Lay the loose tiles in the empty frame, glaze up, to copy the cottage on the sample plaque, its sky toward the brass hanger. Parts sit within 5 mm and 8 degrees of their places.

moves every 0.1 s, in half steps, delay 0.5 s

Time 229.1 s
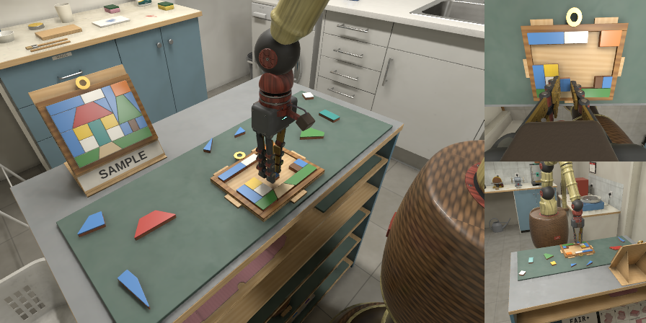C539 R513620388500600499572501570023e564461364

hold
R502498500
hold
R504502500
R504504498
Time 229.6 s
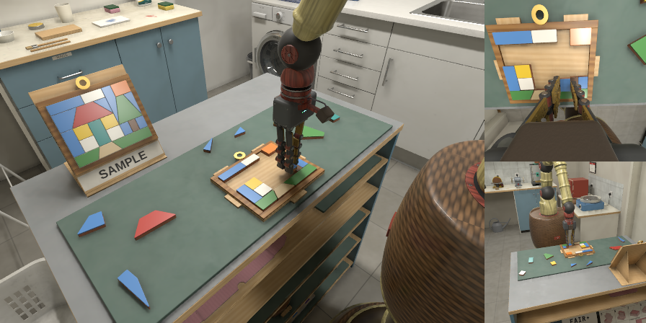C539 R525622398500600499573500568023e567461368

R504506498
R502508498
R502508500
R502504500
R504500500
R506498500500500500510
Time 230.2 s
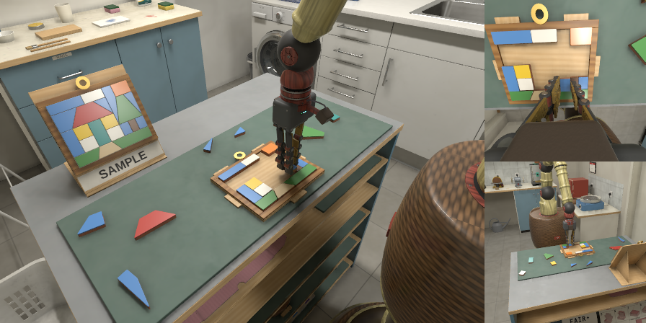C539 R525623398501600500573500568023e567462369

R506498500500500500505
hold
hold
hold
hold
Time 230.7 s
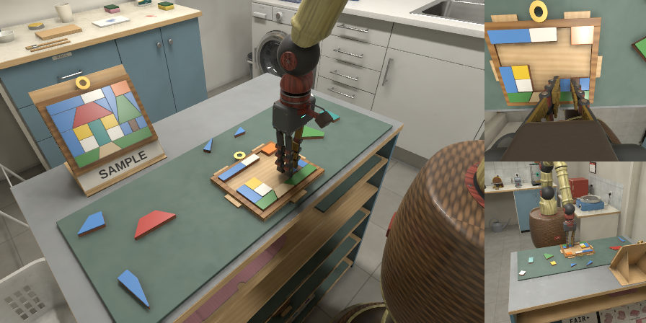C539 R525625398501600500573500568023e565463369

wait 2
R502488500
R502478500500500502524
R496468498500498502500
R484466495500492500500
R447474485500482500500
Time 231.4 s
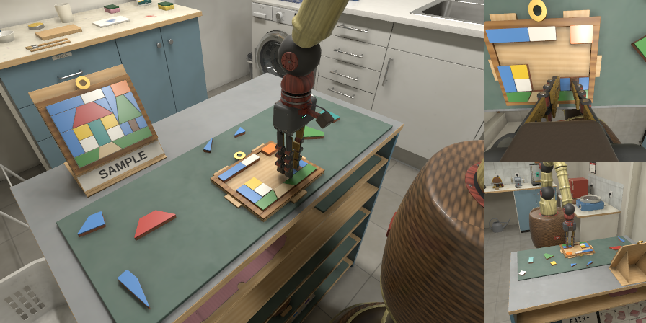C539 R526625398501600500573500568028e565463369

R409486474500470500500
R384496465500462500500
R374496462500458500500
R372494460500456502500
R374494460500456502500
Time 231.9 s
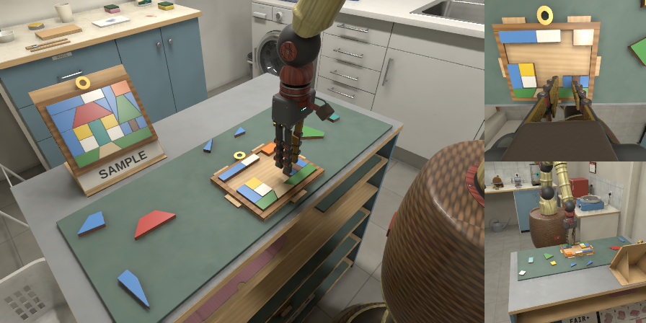C539 R523619397500600500570500571030e568460367

R372496462498456502500
R372496462498456502500
R372496462498456502500
R372496462500456504500
R372496462500456504500
